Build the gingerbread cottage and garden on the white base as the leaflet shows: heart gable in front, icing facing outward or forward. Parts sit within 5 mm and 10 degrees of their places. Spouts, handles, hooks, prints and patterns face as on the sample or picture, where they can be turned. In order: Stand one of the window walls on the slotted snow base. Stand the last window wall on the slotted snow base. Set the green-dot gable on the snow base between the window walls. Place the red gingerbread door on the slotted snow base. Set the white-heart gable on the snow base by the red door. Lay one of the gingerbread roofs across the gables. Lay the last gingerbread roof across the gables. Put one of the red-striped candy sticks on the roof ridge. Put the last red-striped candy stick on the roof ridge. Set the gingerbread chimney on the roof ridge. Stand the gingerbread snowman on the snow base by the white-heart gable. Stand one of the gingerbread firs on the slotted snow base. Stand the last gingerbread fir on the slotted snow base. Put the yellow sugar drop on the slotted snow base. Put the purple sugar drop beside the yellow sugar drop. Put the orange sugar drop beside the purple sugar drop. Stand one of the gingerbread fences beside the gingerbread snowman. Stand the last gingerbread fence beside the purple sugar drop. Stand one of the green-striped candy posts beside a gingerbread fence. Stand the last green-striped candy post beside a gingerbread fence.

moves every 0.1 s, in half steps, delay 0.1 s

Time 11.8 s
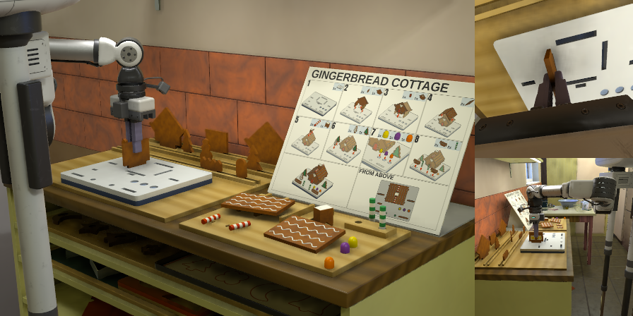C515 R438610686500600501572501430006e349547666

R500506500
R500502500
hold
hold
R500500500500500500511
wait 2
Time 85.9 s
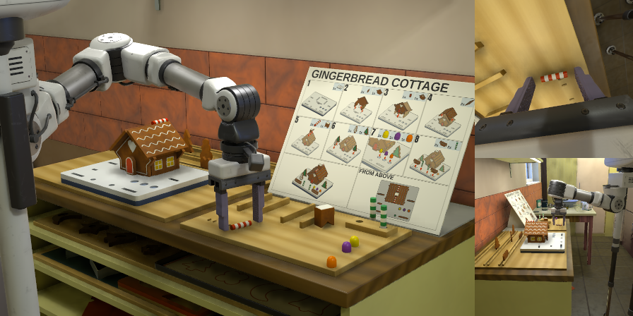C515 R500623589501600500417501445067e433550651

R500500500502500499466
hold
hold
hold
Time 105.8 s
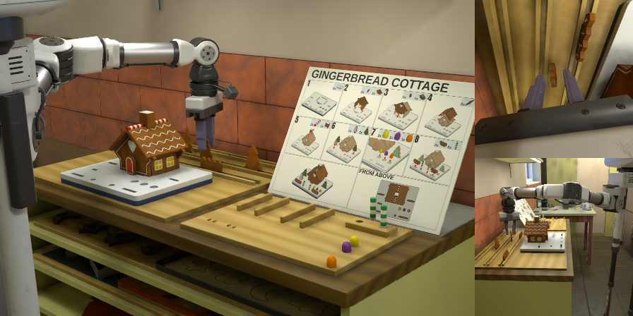C515 R479613702500600501458501409032e399552659

hold
R500500500500500500468
hold
hold
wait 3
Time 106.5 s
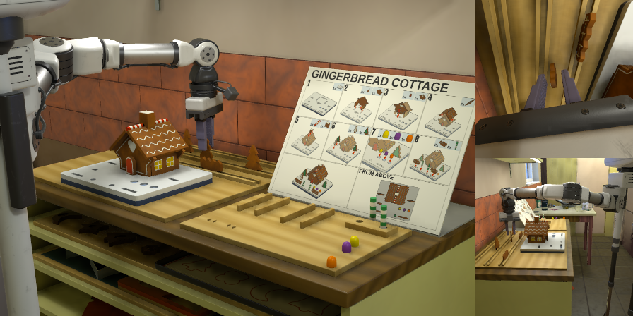C515 R479613702500600501458501409019e399552659

hold
hold
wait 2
R500480500
R496458502500498500500
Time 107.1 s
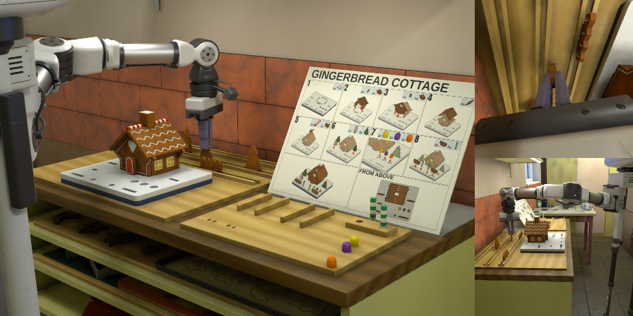C515 R479613702500600501458501409007e399552659

R484440507500484500500
R466434517500468500500
R442442528500448500500
R421458538500430500500
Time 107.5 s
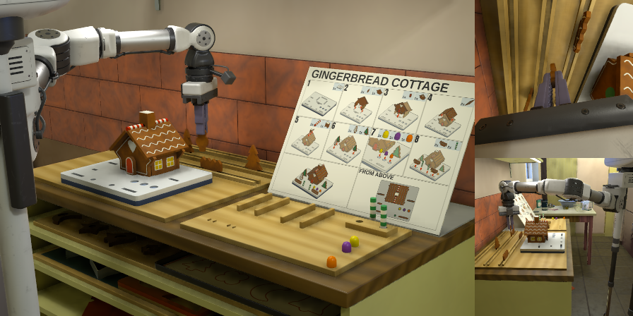C515 R477604703500600501465501406007e397547658

R412474544500420500500e450472487
R410484545500418500500
R412490537500416500500
R414494528500414500500e446504491
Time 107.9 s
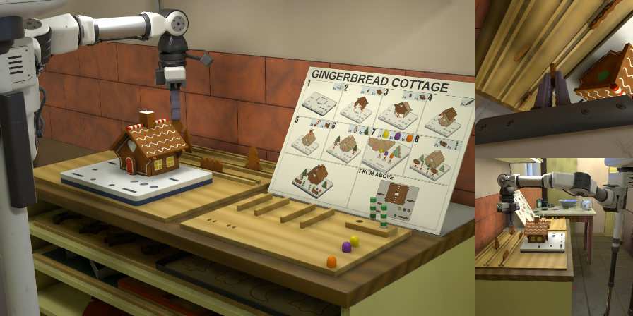C515 R459595712500600501523501403007e387541655

R416496513500412500500e440504489
R421496500500412500500e438496484
R426494483500410500500e432496480
R432496465498410501500e423506475
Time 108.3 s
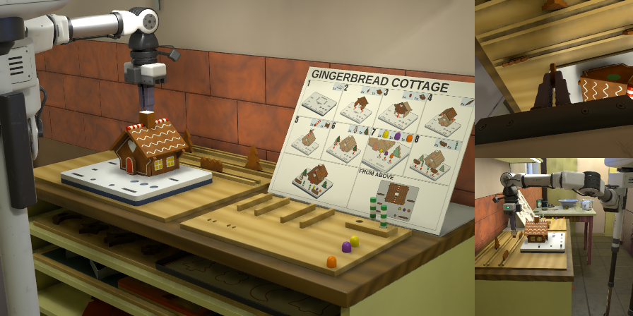C515 R441594716500600501576501435007e375541652

R438496449498412501500e421504470
R445494435498412501500e423502465
R451494421500414500500e422500458
R456500412498416501500e423506456
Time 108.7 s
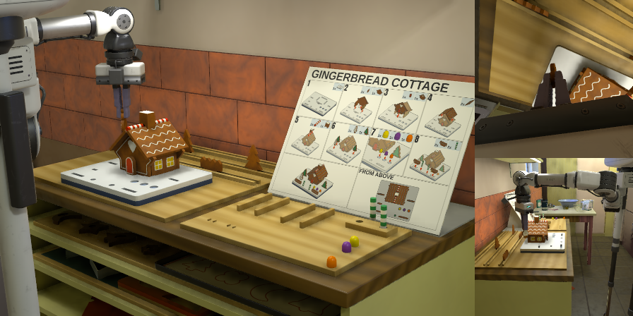C515 R427593706500600501600500494007e358541646

R457508410498416501500e427508454
R459518413498420501500e433500449
R466534425497432499500
R476550441497448499500
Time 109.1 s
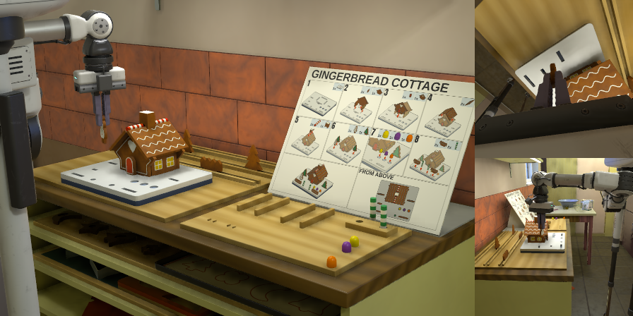C515 R419594690500600502589499546007e343542636

R485552467498470501500
R494542487500486500500
R499524498
R500510500
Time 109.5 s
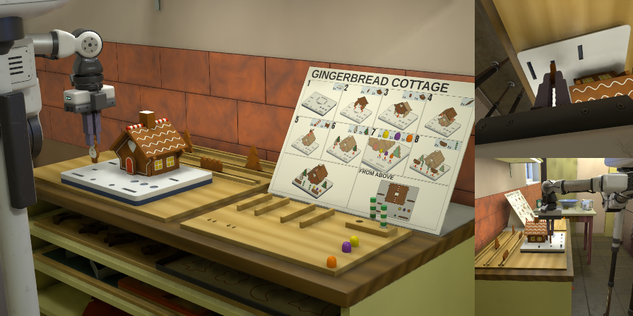C515 R414605680500600501570499572007e337543631

hold
hold
hold
R500504500
R499508498
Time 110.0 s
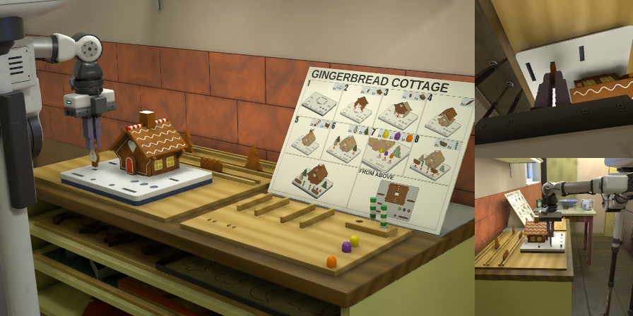C515 R414606680500600501569499572007e337543631

R499510498
R500508500
R500508500
R500510500
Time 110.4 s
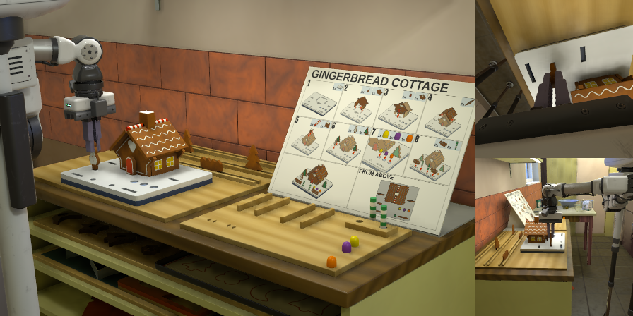C515 R414608680500600501569499572007e337544632

R500510500
R500510500
R500508500
R500508500
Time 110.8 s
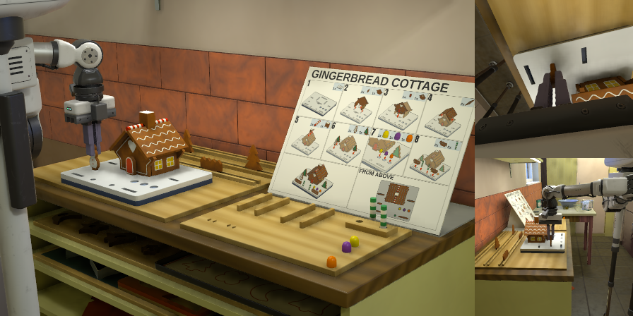C515 R414610680500600501569499572007e336545632

R500506500
hold
hold
R500502500500500500511
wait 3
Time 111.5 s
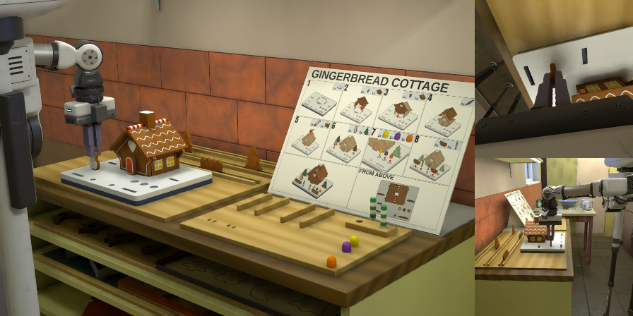C515 R414610680500600501569499572007e336545632

hold
hold
hold
hold
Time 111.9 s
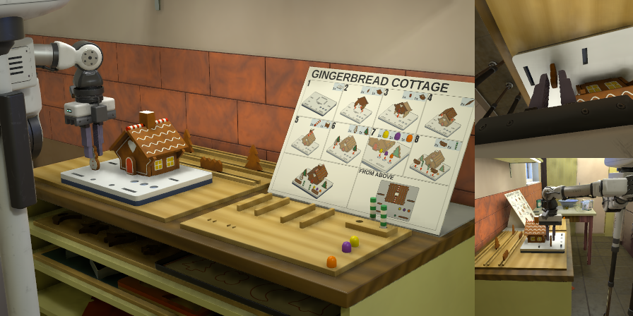C515 R414611680500600501569499572018e336545632

hold
hold
hold
R500478500
R503454501
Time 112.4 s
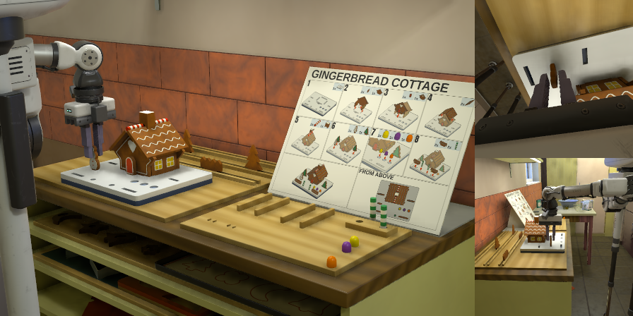C515 R414611680500600501569499572018e336545632

R511438510e511488506
R524438524500502500514e523510527
R551450550500504500500e552512551
R575464574500506500500e583504568
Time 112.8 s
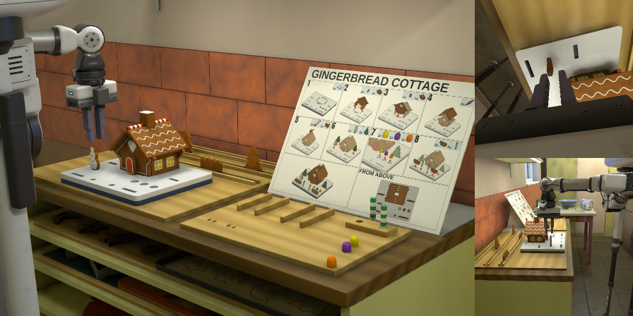C515 R417599682500600501570499572018e339544634

R590478589500508500500
R595488595500508500500
R596494597501506502500
R598498596501506502500
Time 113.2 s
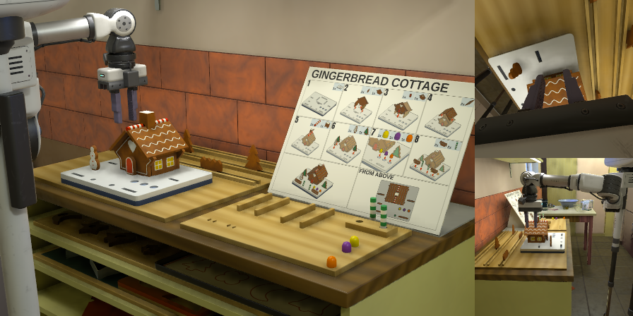C515 R434593699501600501573499568032e359545648

R598502596502508499500
R595508595502508499500
R586518589502506499500
R573530575503506501500
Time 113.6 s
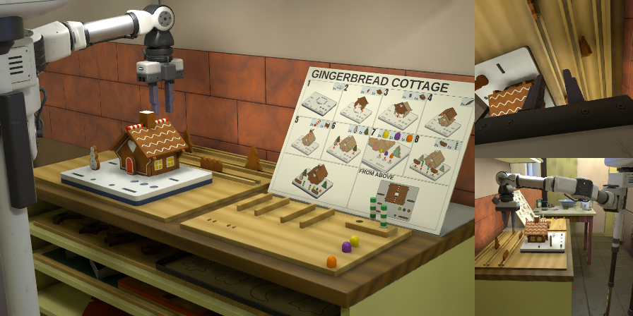C515 R455593719500600500577500564032e388548658

R549538550
R526536528
R507522515
R502508504
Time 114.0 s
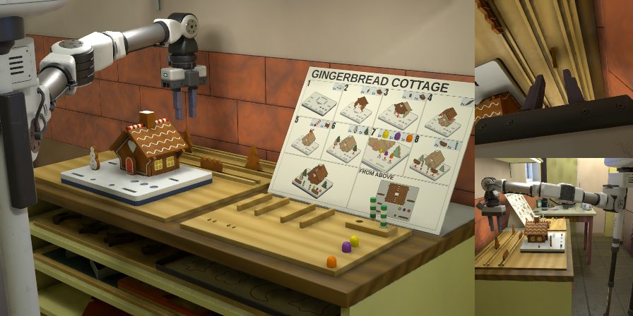C515 R466600729500600500578500562032e410554659

hold
R500500500
R501502502
R500514500500498500500
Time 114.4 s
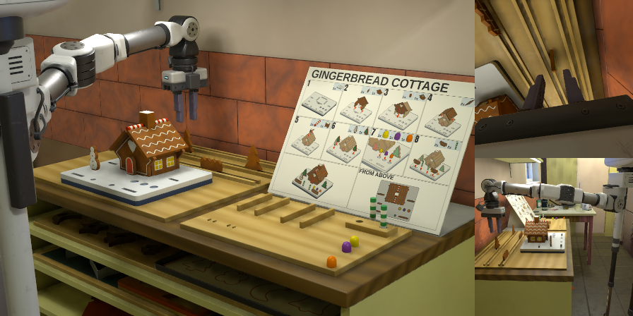C515 R466601730500600501578500562032e411555659

R500528500500496500500
R498542501
R500550500
R500546500
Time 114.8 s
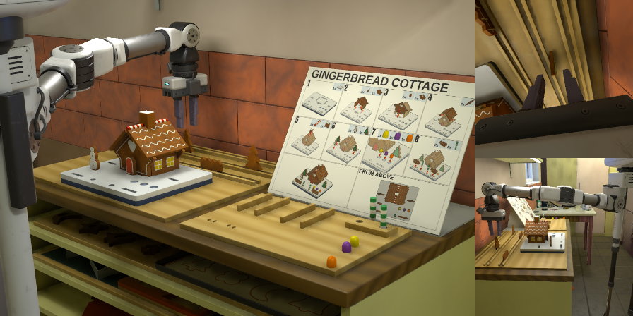C515 R466606730500600501577499564032e409557659

R500532500
R500516500
hold
hold
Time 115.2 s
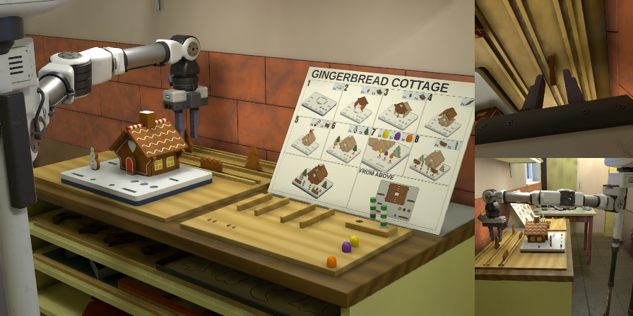C515 R466613730500600501577499564032e408560660

R500500500500500500469
hold
hold
hold
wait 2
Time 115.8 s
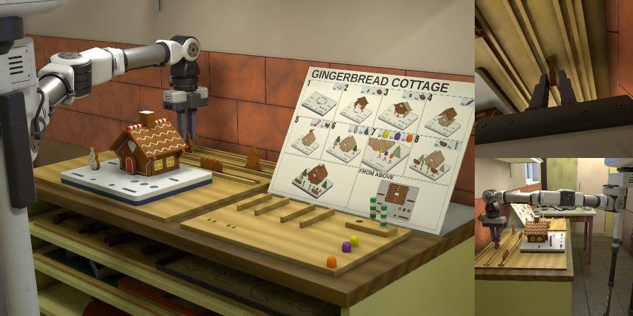C515 R466613730500600501577499564011e408560660

hold
hold
R500482500
R497462499500504500500
R491450491500520500500
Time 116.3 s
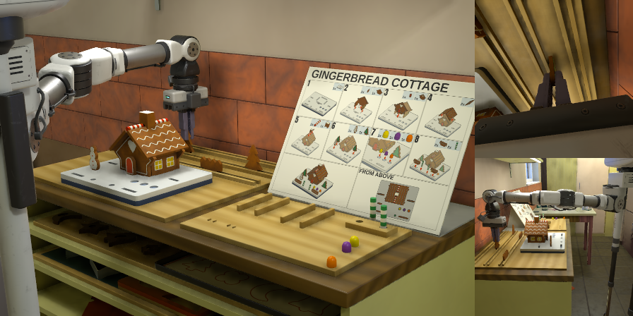C515 R466613730500600501577500564007e408560660

R481450482500540500500
R468454473500564500500
R458458466500580500500
R454464461498588501500
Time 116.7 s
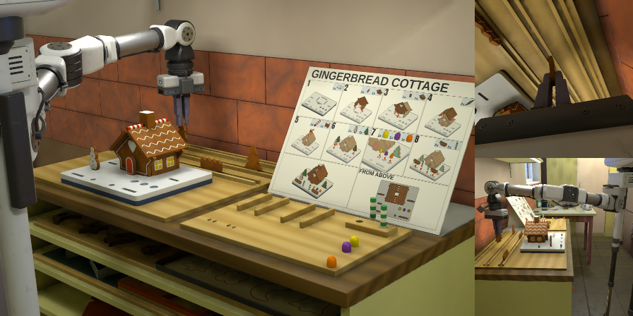C515 R462602727500600501592499540007e401554659

R455470459497592499500
R455476459497592499500
R453478460498592501500
R453478460500592500500
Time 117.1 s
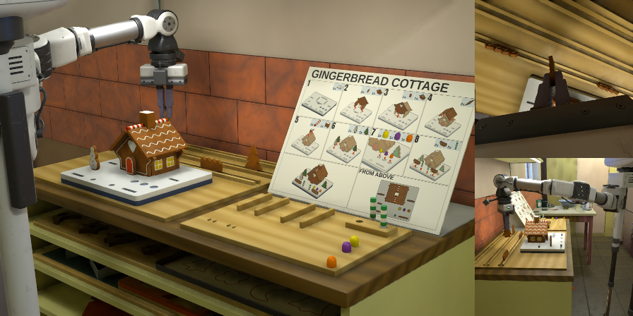C515 R454596719500600501599500484007e385550658

R455480459500594500500
R456482461498594501500
R456484461498592501500
R454486461498592501500
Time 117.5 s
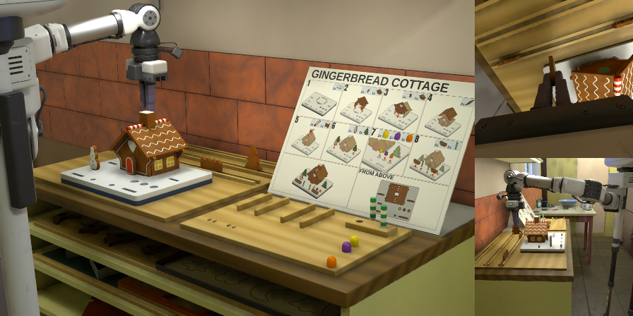C515 R443591710500600502560501420007e372549655

R453490460498592501500
R453496460497594499500
R454504461499594498500e444498473
R454516461500592500500e446502472
